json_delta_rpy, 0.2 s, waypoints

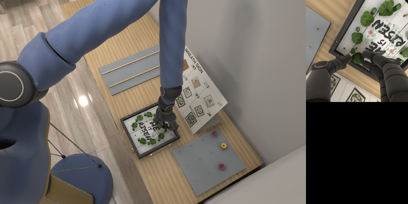R 142 -715 71, -1 -2 -100, 60 80 -2, 28, tips 0 -26 176, 15 23 178, -15 26 178. Base. Camera -342 -615 1187, 50 -3 -87, -9 -100 -2

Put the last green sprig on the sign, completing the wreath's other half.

{"arm": {"position": {"x": 6.0, "y": 3.4, "z": -9.0}, "rotation": {"roll": 0.0, "pitch": 0.1, "yaw": -3.5}, "grip": 0.09, "thumb": {"thumb_x": 0.0, "thumb_y": 6.0, "thumb_z": -1.4}, "index": {"index_x": 0.0, "index_y": -4.6, "index_z": -0.7}, "middle": {"middle_x": 0.0, "middle_y": -4.7, "middle_z": -1.1}}}
